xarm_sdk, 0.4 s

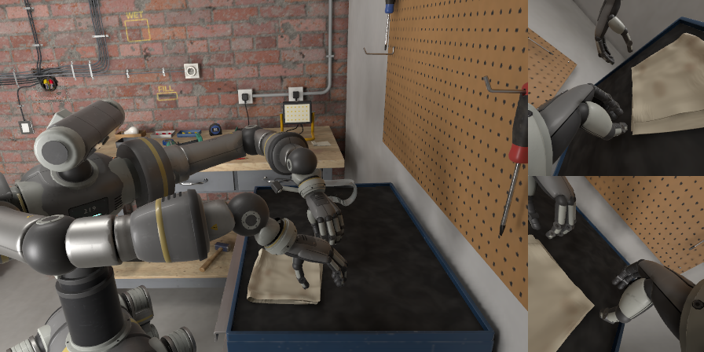R 752 242 65, 12 15 -98, 58 79 19, 45, tips 13 10 104, 18 68 105, 3 68 105, -11 69 102, -23 70 92. L 643 378 40, 17 -3 -99, -90 40 -17, 13, tips 13 -26 104, 18 -52 105, 3 -53 105, -11 -53 102, -23 -55 92. Camera 1143 -222 508, -71 61 -36, 67 74 -5
right.set_servo_cartesian([751.8, 242.3, 65.2, 169.2, 0.4, 143.6])
right.set_gripper_position(475)
right.move_thumb(12.7, 10.3, 104.5)
right.move_index(17.9, 68.0, 105.4)
right.move_middle(3.2, 68.1, 105.1)
right.move_ring(-10.6, 68.6, 102.1)
right.move_little(-23.2, 70.1, 91.9)
left.set_servo_cartesian([643.3, 378.2, 39.8, -170.4, 2.2, -113.2])
left.set_gripper_position(142)
left.move_thumb(12.7, -26.4, 104.4)
left.move_index(17.8, -52.3, 105.3)
left.move_middle(3.5, -52.7, 105.0)
left.move_ring(-10.5, -53.0, 102.3)
left.move_little(-22.6, -54.8, 92.1)

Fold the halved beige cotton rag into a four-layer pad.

right.set_servo_cartesian([750.5, 236.2, 69.7, 169.3, 0.4, 143.7])
right.set_gripper_position(474)
right.move_thumb(12.9, 10.6, 104.5)
right.move_index(17.8, 67.6, 105.4)
right.move_middle(3.3, 67.6, 105.0)
right.move_ring(-10.6, 68.1, 102.2)
right.move_little(-23.2, 70.3, 91.9)
left.set_servo_cartesian([637.3, 374.3, 30.6, -170.0, 3.4, -127.4])
left.move_thumb(12.7, -26.3, 104.9)
left.move_index(17.8, -52.5, 105.4)
left.move_middle(3.5, -53.2, 105.2)
left.move_little(-22.6, -54.7, 92.1)
